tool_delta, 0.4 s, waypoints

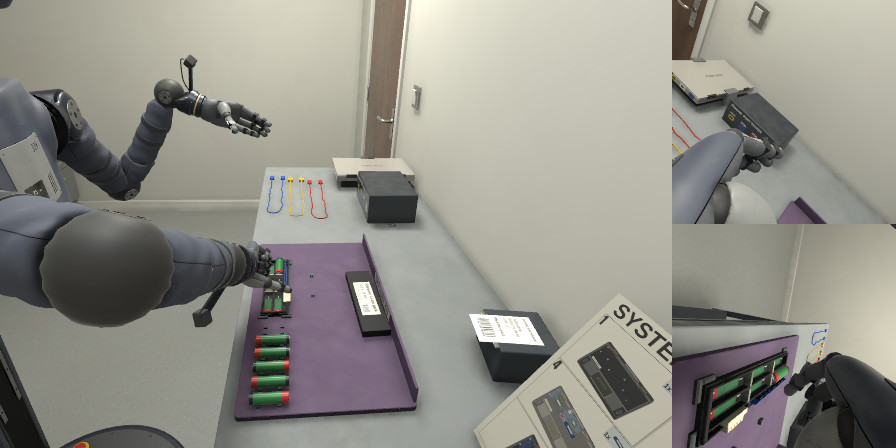R -113 485 700, 65 61 45, -62 9 78, 50, tips 15 2 124, 15 92 125, 7 43 74, -10 40 66, -21 39 59. L -211 239 1030, 74 41 -54, -56 -7 -83, 96, tips 15 12 123, 21 -106 124, 4 -106 125, -13 -107 122, -28 -104 102. Camera 566, 2 44 90, 100 -4 0

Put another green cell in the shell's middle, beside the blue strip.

R543418467450515460501t500500500i500500500m500500500r500500500l500500500 L499499499500500500500
